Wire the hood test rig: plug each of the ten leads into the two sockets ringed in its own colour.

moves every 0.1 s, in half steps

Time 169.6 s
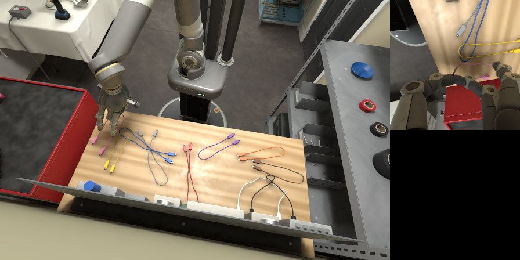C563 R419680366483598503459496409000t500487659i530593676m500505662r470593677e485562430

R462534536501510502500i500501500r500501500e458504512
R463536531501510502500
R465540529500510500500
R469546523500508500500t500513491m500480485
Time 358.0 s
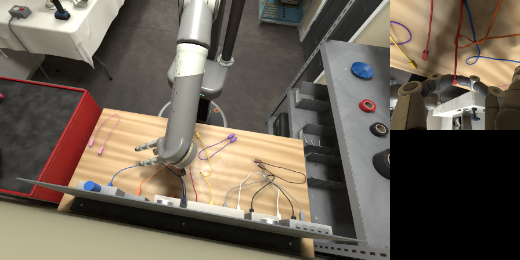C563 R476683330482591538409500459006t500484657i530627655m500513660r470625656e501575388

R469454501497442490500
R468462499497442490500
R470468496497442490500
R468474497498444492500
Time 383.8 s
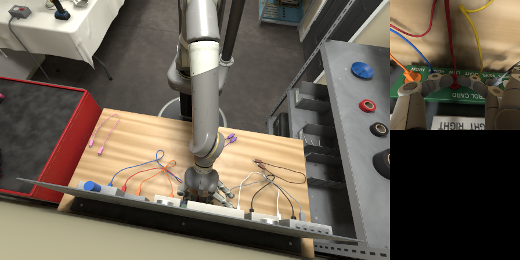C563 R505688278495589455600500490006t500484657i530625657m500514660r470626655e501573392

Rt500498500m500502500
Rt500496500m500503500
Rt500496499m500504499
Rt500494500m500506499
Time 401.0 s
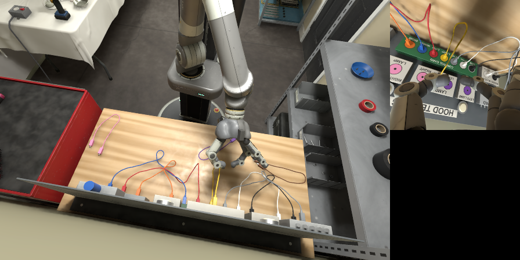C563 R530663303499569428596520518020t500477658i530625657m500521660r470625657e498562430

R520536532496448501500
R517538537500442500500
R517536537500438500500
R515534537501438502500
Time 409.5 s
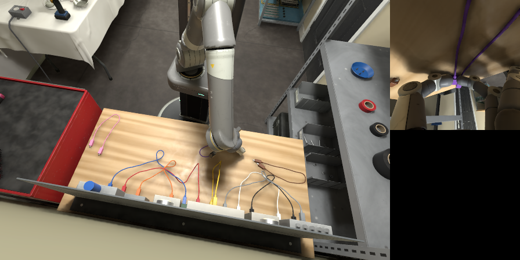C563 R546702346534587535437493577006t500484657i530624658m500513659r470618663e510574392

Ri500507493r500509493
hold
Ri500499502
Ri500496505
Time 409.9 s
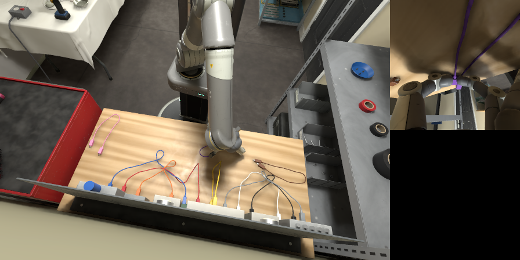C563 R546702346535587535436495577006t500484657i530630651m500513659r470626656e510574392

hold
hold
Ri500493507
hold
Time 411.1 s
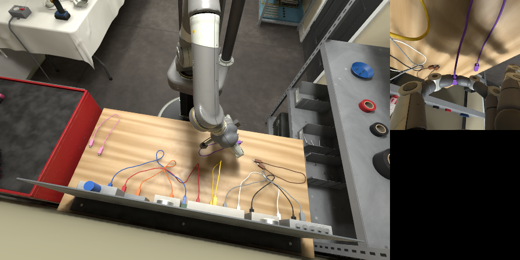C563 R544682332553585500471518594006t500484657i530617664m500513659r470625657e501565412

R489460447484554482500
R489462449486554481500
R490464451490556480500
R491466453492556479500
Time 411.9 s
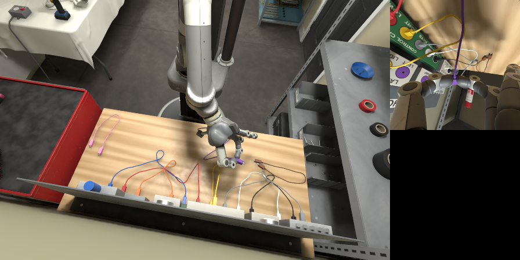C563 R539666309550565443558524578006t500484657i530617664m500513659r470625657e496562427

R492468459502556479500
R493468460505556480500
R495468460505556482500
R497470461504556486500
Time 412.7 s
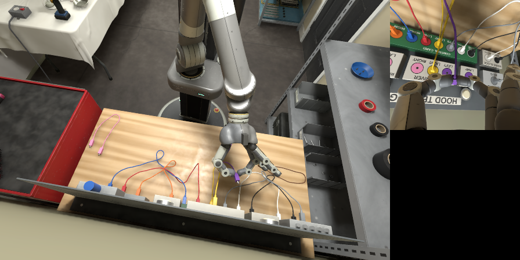C563 R534654293499564423600508505006t500484657i530617664m500513659r470625657e500562426

R497484470524548510500
R495504462532534510500
R494524452538516508500
R492540452533502507500
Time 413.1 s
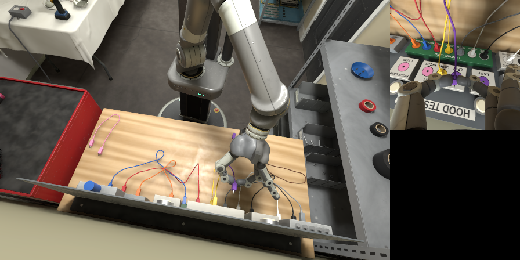C563 R532655285476579443597516483006t500484657i530617664m500513659r470625657e508567408

R496546464526492505500
R499530482516490504500
R500510494
hold
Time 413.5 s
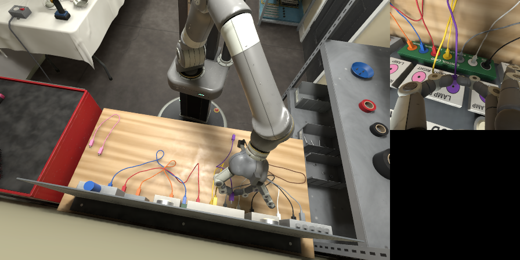C563 R531662280477585453597521490006t500484657i530617664m500513659r470625657e510571398

hold
hold
hold
hold
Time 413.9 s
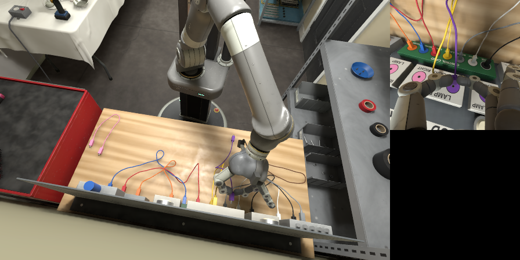C563 R531662280477585453597521490006t500484657i530617664m500513659r470625657e510571399

hold
hold
hold
hold
hold
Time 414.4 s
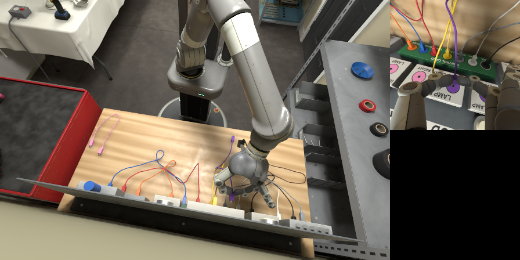C563 R531662280477585453597521490006t500484657i530617664m500513659r470625657e510571399

R498500492
R496500485
R497500482
R497498484
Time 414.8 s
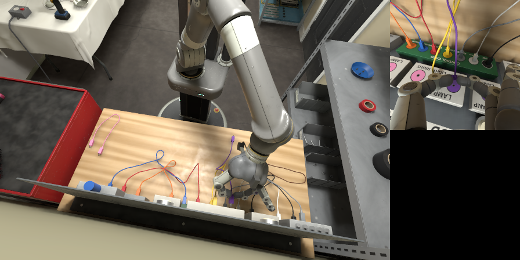C563 R531662278477585453597521490006t500484657i530617664m500513659r470625657e510572397

R497500488
R497500488
R497500488
R499500488
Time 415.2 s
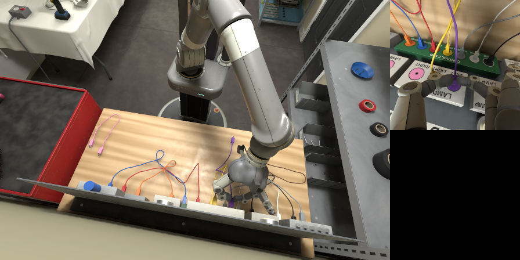C563 R530662275477585453597521490006t500484657i530617664m500513659r470625657e510573395

R498500486
R497502484
R496502480
R496504478
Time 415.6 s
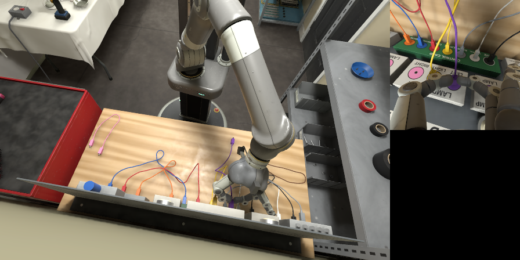C563 R530661274477585453597521489006t500484657i530617664m500513659r470625657e510573393

R496506478
R495504476i500508493r500504495
Rr500505495
R496504478
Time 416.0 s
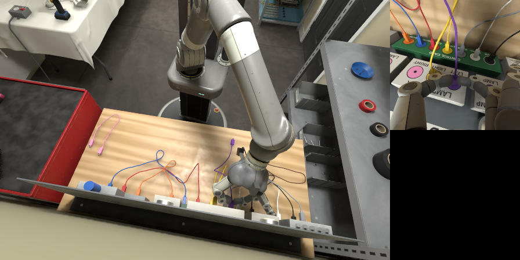C563 R530662273477585452597521490006t500484657i530620661m500514659r470626655e510574393

R497504484r500505494
R498502492r500502498
R498502499r500501499
R499500502
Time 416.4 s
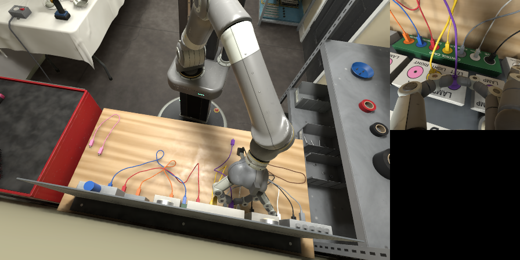C563 R530662273477585452597521490006t500484657i530622659m500513659r470629653e510573393

R499500502
hold
hold
hold
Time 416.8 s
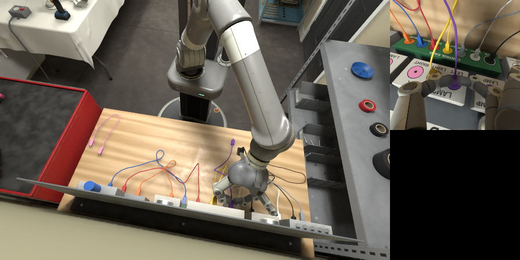C563 R530661274477585452597521490006t500484657i530622659m500513659r470630651e510573393

hold
hold
hold
Rt500512493i500501499m500480488r500498502
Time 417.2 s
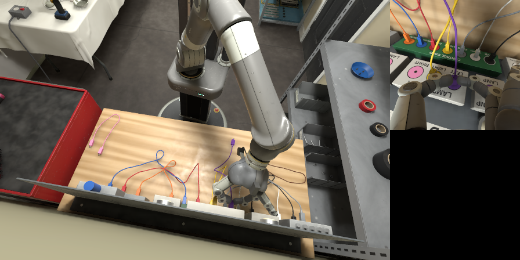C563 R530661274477585452597521490006t500484657i530622659m500513659r470630651e510573394

Rt500501499i500501500m500497499r500500501
Rt500499500m500501500
Rt500497500m500502500r500501499
Rt500496500i500501499m500503500
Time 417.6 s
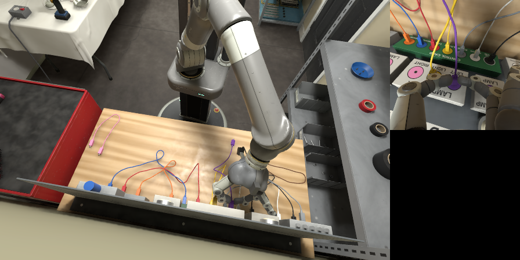C563 R530662274477585453597521490010t500482657i530622660m500516660r470628654e510573394

Rt500494500m500505500r500502498
Ri500502498m500505500r500498502
Rt500497500i500503497r500496504
Rt500499500m500501500
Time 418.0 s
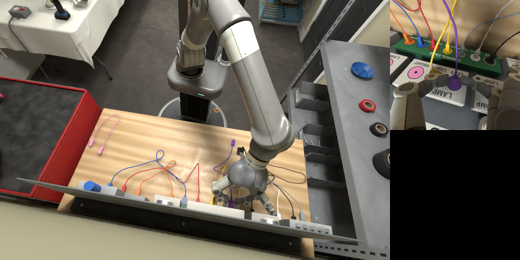C563 R530662274477585453597521490020t500477657i530621660m500521660r470628654e510573394

R501500502i500504496
Ri500505496r500498502
hold
hold
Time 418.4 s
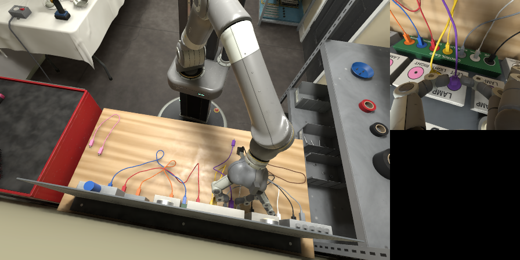C563 R530662274477585453597521490020t500477657i530624658m500521660r470625656e510573394

Ri500501499
hold
R500494506
R503480526500498500500
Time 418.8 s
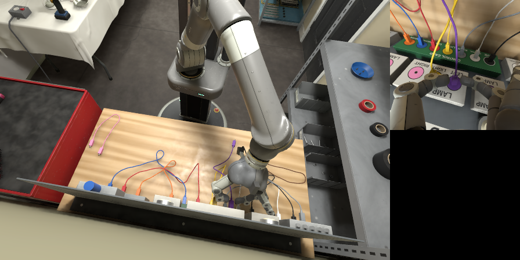C563 R530661274477585453597521490020t500477657i530625657m500521660r470625657e510573394

R511466551496498499500
R520458575489504497500
R523464581484508496500
R524482568481506499500
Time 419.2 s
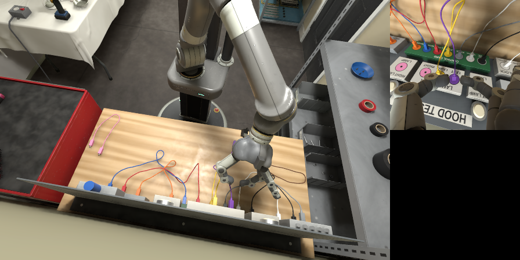C563 R534653289477581446597518486020t500477657i530625657m500521660r470625657e507566410

R523500550477500500500
R521510536473492500500
R519514530470480498500
R518520526474468495500
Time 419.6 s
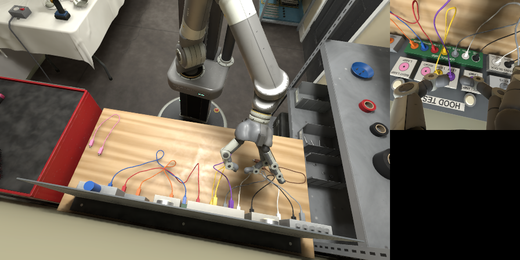C563 R539654297482569430598515490020t500477657i530625657m500521660r470625657e504563421

R516524527481458493500
R515524529492448494500
R513524530499440498500
R510524528504438501500
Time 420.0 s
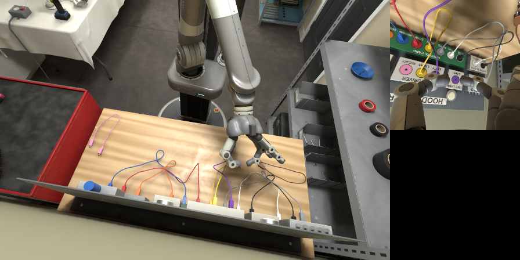C563 R543659303513563423596512526020t500477657i530625657m500521660r470625657e499562431

R507528531506438505500
R504526530503438510500
R504524528499438513500
R503522526498440515500
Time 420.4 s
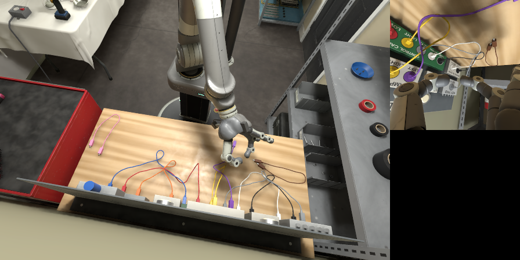C563 R546665311542566438572517567020t500477657i530625657m500521660r470625657e497562432

R503520524499440517500
R500520523499440519500
R498520523500442521500
R498518523502442520500
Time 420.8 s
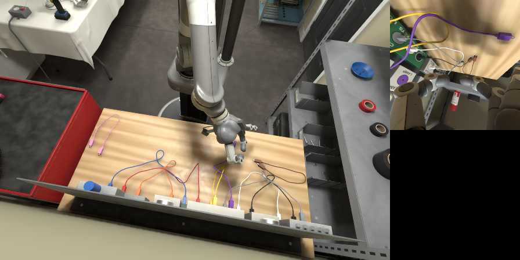C563 R546670318555573460532525591020t500477657i530625657m500520660r470625657e497562426

R498518521502442520500
R497518520500442521500
R500518521500442523500
R500518523502444522500e521510458
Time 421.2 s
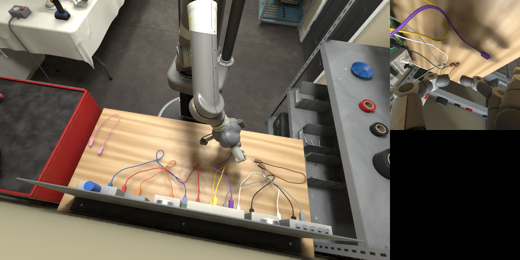C563 R546675325554583486485526595020t500477657i530625657m500521660r470625657e499564417

R500520521504444522500
R500522523504442522500
R500524523506442519500
R501528525509442516500
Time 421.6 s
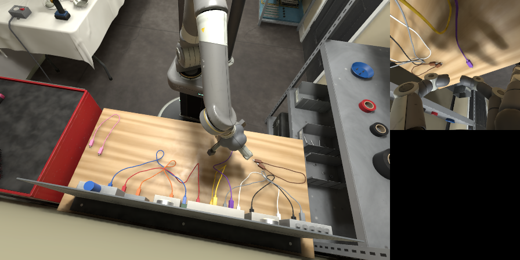C563 R545680330541591510442517580020t500477657i530625657m500520660r470625657e504567407

R501534527511442516500
R501540527513442515500
R501542525515444515500
R499540519514452513500
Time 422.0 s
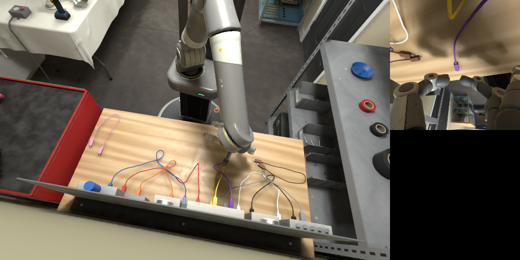C563 R545688337520592533412503547020t500477657i530625657m500520660r470625657e511572395

R499534513513460509500
R501524504509470504500
R501516498506482500500
hold
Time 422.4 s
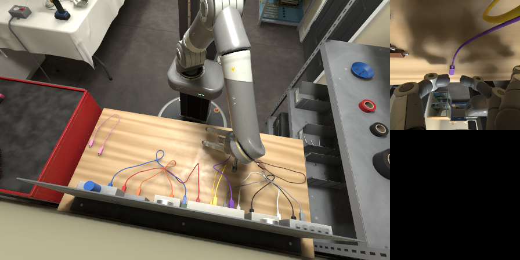C563 R545694338508590543403496525020t500477657i530625657m500520660r470625657e515578387

hold
hold
hold
hold
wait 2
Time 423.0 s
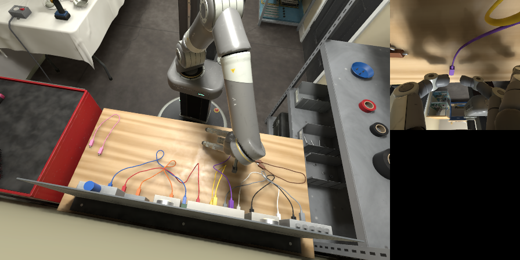C563 R545694338508590543403496525020t500477657i530625657m500520660r470625657e515578387

R502508501502502499500
R505516503504504499500
R507524502506506498500
R507526502506506498500
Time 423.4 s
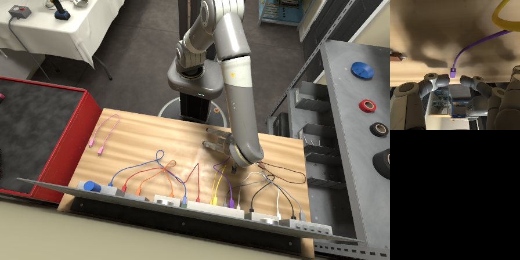C563 R546697339510589545404496527020t500477657i530625657m500520660r470625657e516579385

R505524503504506499500
R503518503502504499500
R501512504
R501510502
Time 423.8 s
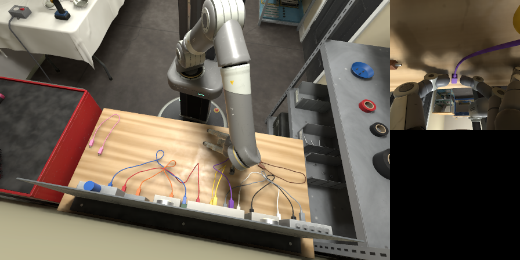C563 R547702339511588547405496530020t500477657i530625656m500520660r470625657e517581382

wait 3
Ri500498502
hold
hold
Rt500505500m500495500
